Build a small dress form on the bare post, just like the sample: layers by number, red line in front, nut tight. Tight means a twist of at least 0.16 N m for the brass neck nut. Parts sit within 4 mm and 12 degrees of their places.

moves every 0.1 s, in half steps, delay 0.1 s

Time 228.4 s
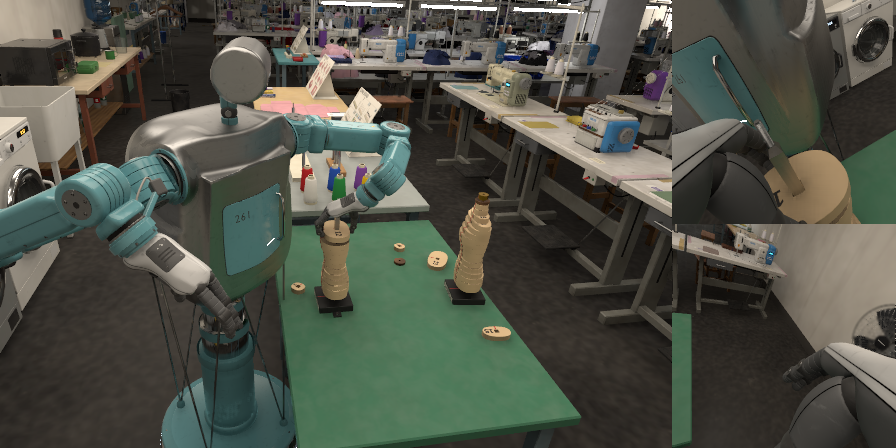C528 R456614392517595525583500444096t515489623i521603625m504604625e366602410 L507659540494595531598500518067t514492625i521409626m505409625e546609596

L502508500
L502504500
hold
L500502500
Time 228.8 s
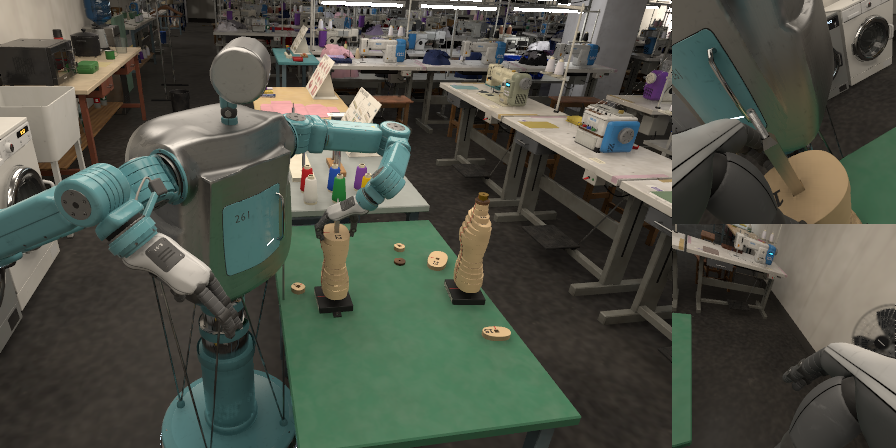C528 R456614392517595525583500444096t515489623i521603625m504604625e366602410 L507660540495595531598500518067t514492625i521409626m505409625e546610596

hold
hold
Lt502479498i499516500m500507500
Lt501493500i500505500m500503500
L502502500t500501500i500499500m500499500
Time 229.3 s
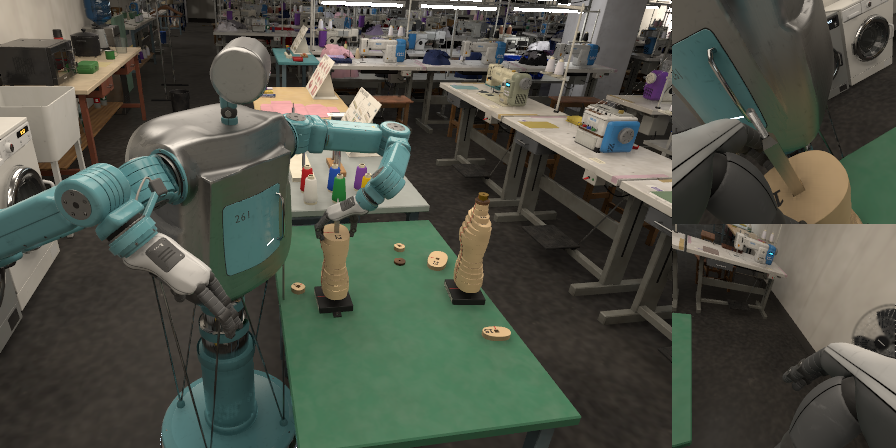C528 R456614392517595525583500444096t515489623i521603625m504604625e366602410 L507660540494595531598500518067t515492625i521409626m505409625e546610596

Li500499500
Lt499502500i500498500m500498500
Lt499502500i500498500m500498500
L500500500t500508500i500494500m500494500
Lt500511500i500493500m500491501
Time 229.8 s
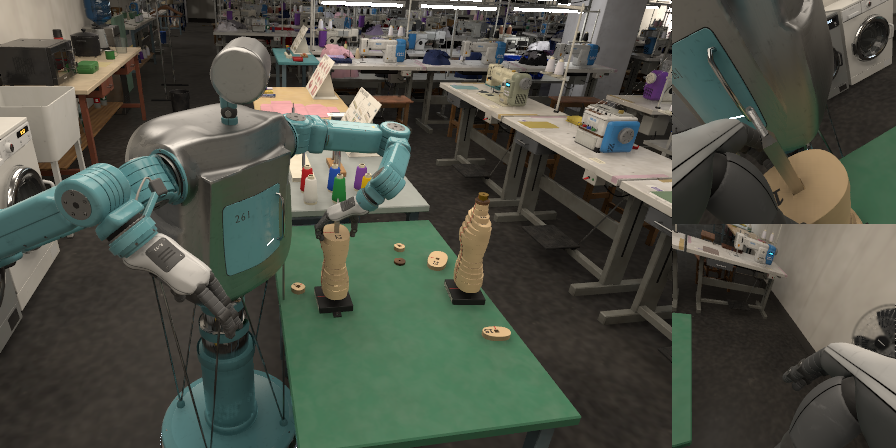C528 R456614392517595525583500444096t515489623i521603625m504604625e366602410 L508661540495595531598500518074t514495625i521405626m505406625e546610596

Lt501510499i500493499m500493500
Lt501506499i500497499
L500496498i500501500m499500500
L502482488i500501500
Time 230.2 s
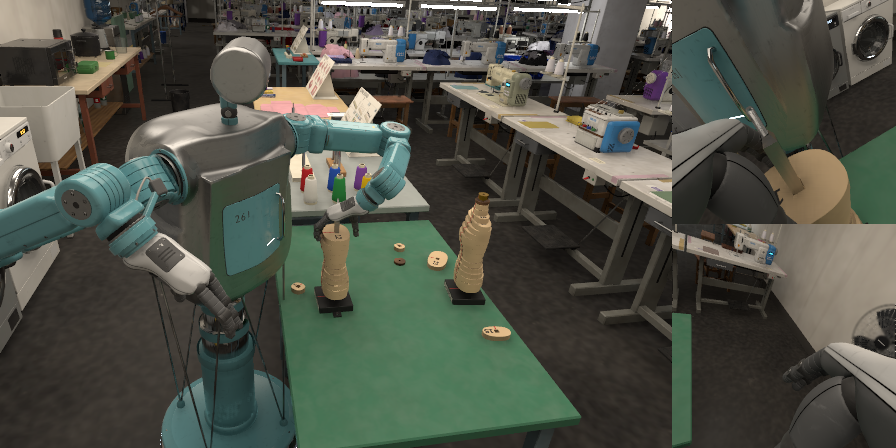C528 R456614392517595525583500444096t515489623i521603625m504604625e366602410 L508660540495595531598500518092t515506625i521398625m505399625e546610596

L505466472t500501500
L514454451
L523450442500498500500
L543452459500488500500
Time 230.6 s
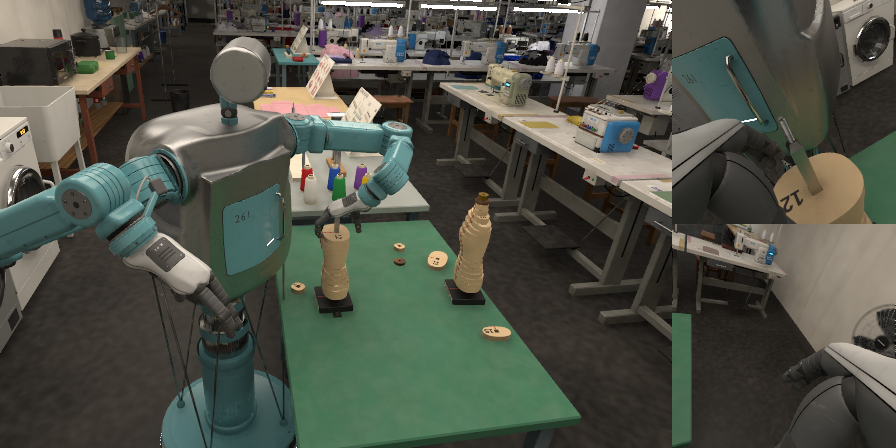C528 R456614392517595525583500444096t515489623i521603625m504604625e366602410 L510653533495595531598500518093t515507624i521399625m504399625e548607588

L562462490500476500500t500498500i500503500m500503500
L570474519500466500500t500496500i500505500m500505500
L568484535500462500500t500496500e484486566
L567492543500462500500t500497500m500501500e479488570
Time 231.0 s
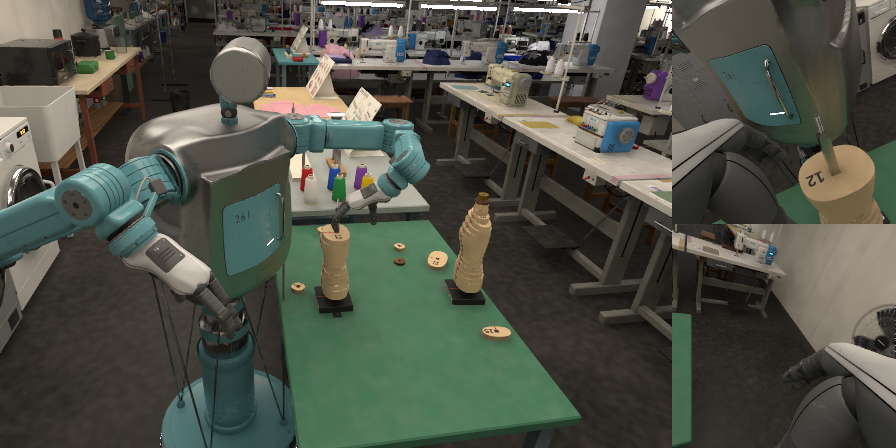C528 R456614392517595525583500444096t515489623i521603625m504604625e366602410 L522646532489595529593500536086t515504625i521403625m504403625e547604596

L563496546500462500500t500489501i500507501m500504500e473492571
L560500550500462500500t500500499i500499500m501500500
L560502552500462498500t500502500i500499500
L560506552500462498500t500505499m500499500
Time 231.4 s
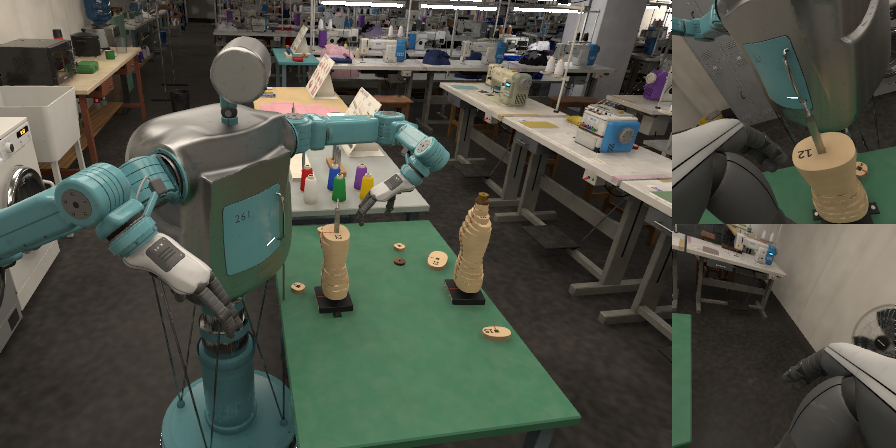C528 R456614392517595525583500444096t515489623i521603625m504604625e365601410 L535645542481595524580501560078t515499625i521406626m504405625e541603609

L558506552500462500500
L556508553500462500500
L555510555502462500500
L555512555502462498500
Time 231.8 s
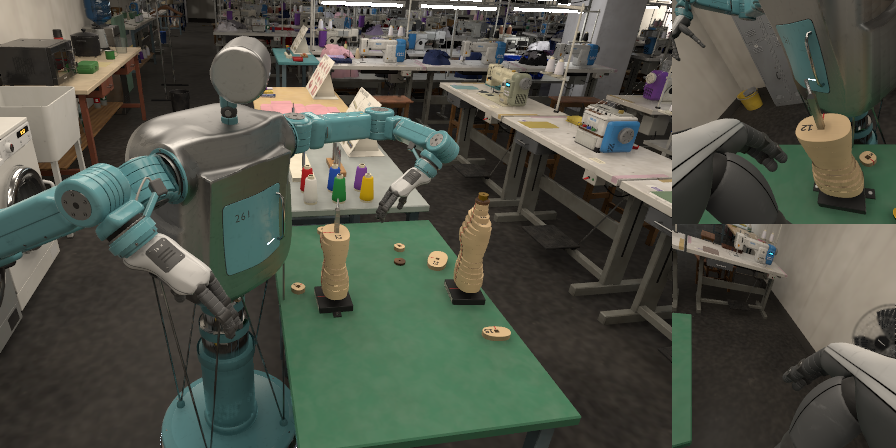C528 R456614392517595525583500444096t515489623i521603625m504604625e366601410 L547647552475595518560501580083t515502624i521404626m504404625e534603619

L554516555500460498500
L554518555500460500500
L552518555500462500500
L552520555500462498500
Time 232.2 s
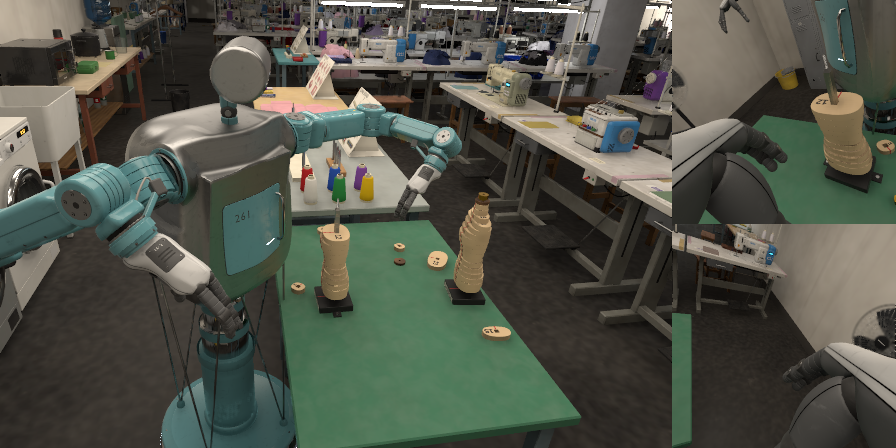C528 R456614392517595525583500444096t515489623i521603625m504604625e365601410 L558650564470595510535501594083t515502624i521404626m504404625e529603626

L552522555500462498500
L550526555502462500500
L550528555502462500500
L548530554500462498500
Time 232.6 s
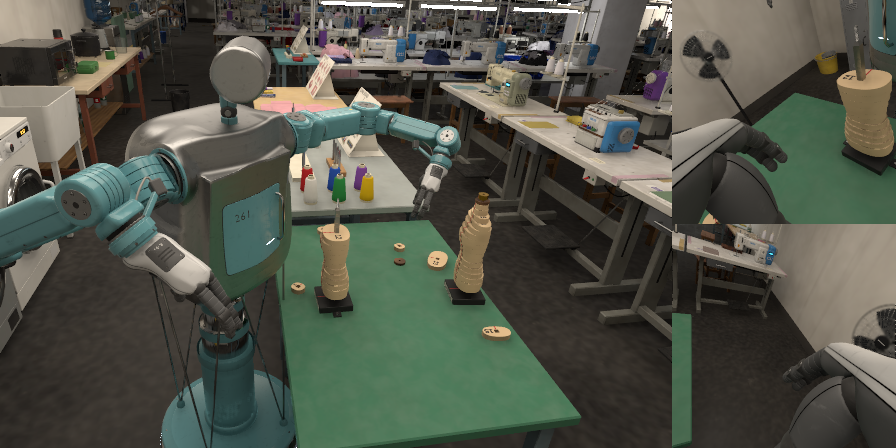C528 R456614392517595525583500444096t515489623i521603625m504604625e366601410 L568655575468595502508500600083t515502624i521404626m504404625e526603629

L546532552500462498500
L546536552500460498500
L546540550500460500500
L542542550500462500500
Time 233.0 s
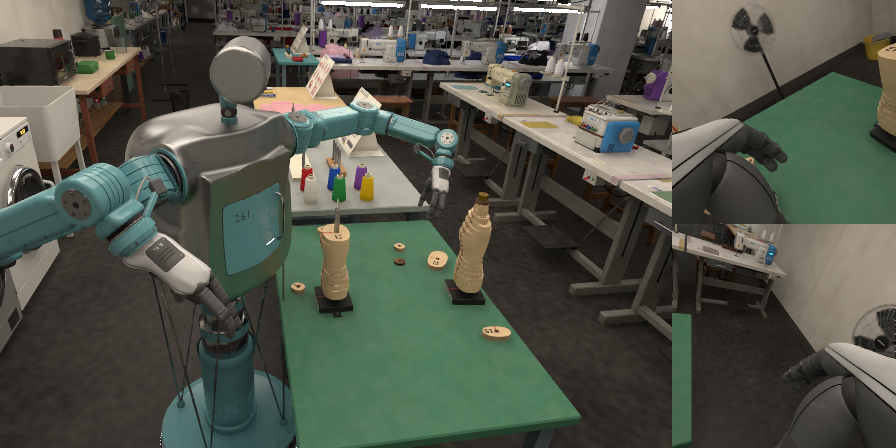C528 R456614392517595525583500444096t515489623i521603625m504604625e366601410 L578662586469595493479500598083t515502624i521404626m504404625e524603630

L540546547502462498500
L539550545502462498500
L537552543500462500500
L533556538500460500500
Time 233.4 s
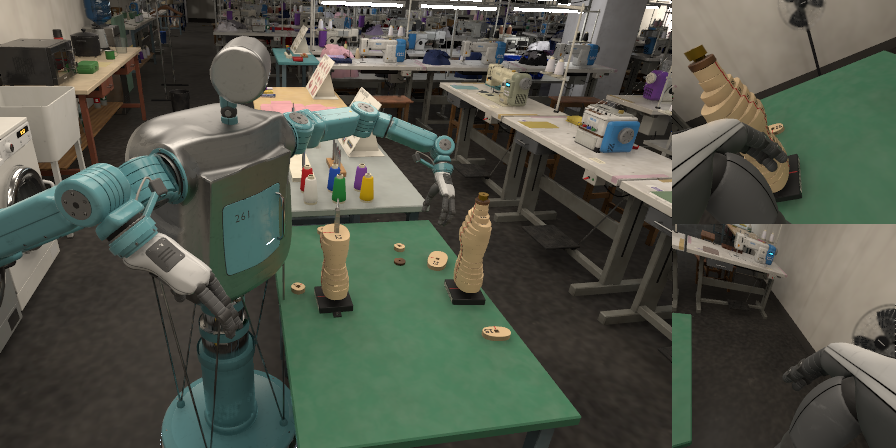C528 R456614392517595525583500444096t515489623i521603625m504604625e366601410 L587672595472595485453500588083t515502624i521404626m504404625e525605630

L530560536500460498500
L526564532500462498500
L523566527502462498500
L518562520502466500500
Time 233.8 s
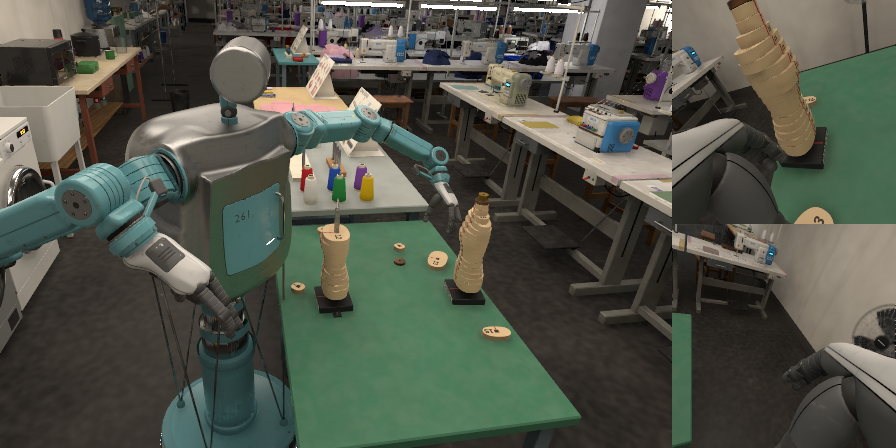C528 R456614392517595525583500444096t515489623i521603625m504604625e366601410 L593684602477595478430500572083t515502624i521404626m504404625e526609628

L512554516500470500500
L510552513500472498500
L509556509502470498500
L505562507502468498500
